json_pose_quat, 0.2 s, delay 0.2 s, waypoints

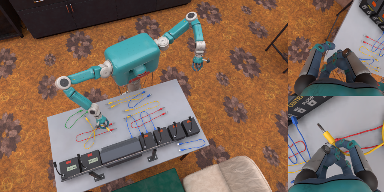R 350 -456 88, 50 10 -86, -84 -18 -51, 0, tips 0 17 96, 7 0 121, 0 -15 72, -8 0 121. L 361 415 293, 38 -17 -91, 82 -38 42, 0, tips 0 -17 97, 12 0 123, 0 16 72, -12 0 123. Base. Camera 960 -478 1659, -39 25 -88, 51 86 1
{"right": {"position": [0.350, -0.456, 0.088], "rotation": [0.203, -0.750, 0.608, -0.165], "gripper": 0.000, "thumb": [0.000, 0.017, 0.096], "index": [0.007, 0.000, 0.121], "middle": [0.000, -0.015, 0.072], "ring": [-0.008, 0.000, 0.121]}, "left": {"position": [0.361, 0.415, 0.293], "rotation": [0.179, 0.823, 0.527, 0.117], "gripper": 0.000, "thumb": [0.000, -0.017, 0.097], "index": [0.012, 0.000, 0.123], "middle": [0.000, 0.016, 0.072], "ring": [-0.012, 0.000, 0.123]}, "base": [0.000, 0.000, 0.000]}

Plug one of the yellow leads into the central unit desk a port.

{"right": {"position": [0.398, -0.455, 0.040], "rotation": [0.170, -0.609, 0.746, -0.208], "thumb": [0.000, 0.023, 0.084], "index": [-0.001, 0.000, 0.116], "middle": [0.000, -0.017, 0.078], "ring": [0.001, 0.000, 0.116]}, "left": {"position": [0.361, 0.415, 0.292], "rotation": [0.182, 0.822, 0.526, 0.118], "thumb": [0.000, -0.024, 0.084], "middle": [0.000, 0.017, 0.077]}}
